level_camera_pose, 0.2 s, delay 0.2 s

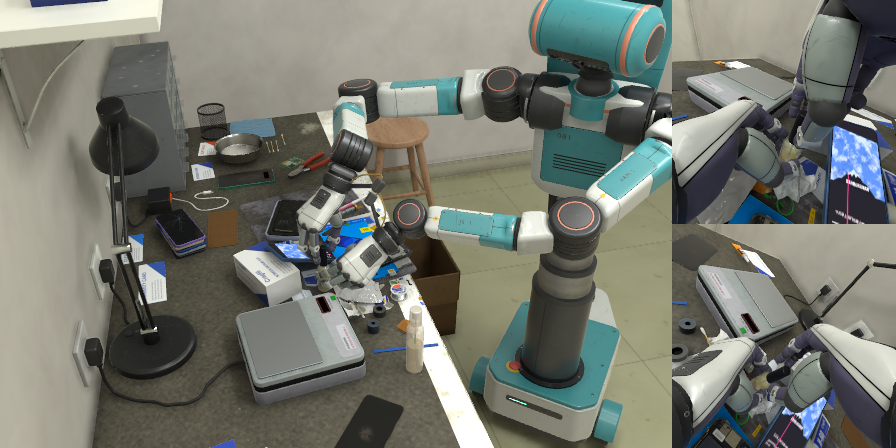R -65 807 1121, 0 100 1, -74 0 -67, 32, tips 15 24 122, 23 71 123, 6 72 122, -9 31 78, -18 32 70. L -62 864 1115, -70 64 31, 40 0 91, 24, tips 16 -24 122, 24 -63 123, 6 -63 123, -8 -29 67, -16 -31 59. Camera 909, -3 55 83, 100 5 0
R484702530500600501426500433032t500500500i500500500m500500500r500500500l500500500 L485716529430564531540500591024t500500500i500500500m500500500r500500500l500500500

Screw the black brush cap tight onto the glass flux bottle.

R483701530500600500489500401032 L484716529430564531541500591009t500490497i499505499m500503499r500500498l501500501
